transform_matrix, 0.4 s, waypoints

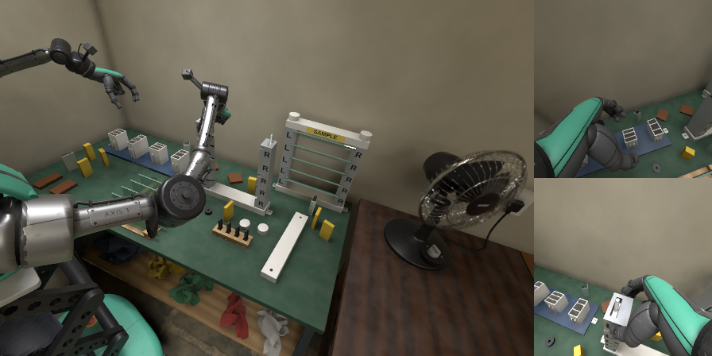R 645 12 300, -13 46 -88, 96 28 0, 46, tips 14 16 124, 24 76 125, 6 77 126, -10 43 56, -22 42 51. L 518 300 318, 15 -42 -89, -94 -34 0, 65, tips 15 -6 124, 24 -86 125, 6 -87 125, -10 -41 66, -22 -39 59. Base. Camera 121 -642 721, 65 45 -62, 63 -77 10
right matrix: -0.247 0.960 -0.134 0.645 0.844 0.282 0.456 0.012 0.475 -0.001 -0.880 0.300; gripper: 0.046; thumb: 0.014 0.016 0.124; index: 0.024 0.076 0.125; middle: 0.006 0.077 0.126; ring: -0.010 0.043 0.056; little: -0.022 0.042 0.051
left matrix: 0.302 -0.941 0.150 0.518 -0.842 -0.338 -0.420 0.300 0.446 0.001 -0.895 0.318; gripper: 0.065; thumb: 0.015 -0.006 0.124; index: 0.024 -0.086 0.125; middle: 0.006 -0.087 0.125; ring: -0.010 -0.041 0.066; little: -0.022 -0.039 0.059
base: 0.000 0.000 0.000

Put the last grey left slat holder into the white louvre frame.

right matrix: -0.248 0.959 -0.135 0.644 0.844 0.282 0.457 0.012 0.476 -0.001 -0.879 0.282; gripper: 0.031; thumb: 0.019 0.056 0.111; index: 0.021 0.055 0.120; middle: 0.005 0.056 0.119; ring: -0.011 0.043 0.055; little: -0.022 0.042 0.050
left matrix: 0.302 -0.941 0.151 0.518 -0.842 -0.338 -0.420 0.300 0.446 0.000 -0.895 0.319; gripper: 0.066; index: 0.024 -0.087 0.125; middle: 0.006 -0.088 0.125; little: -0.021 -0.039 0.059
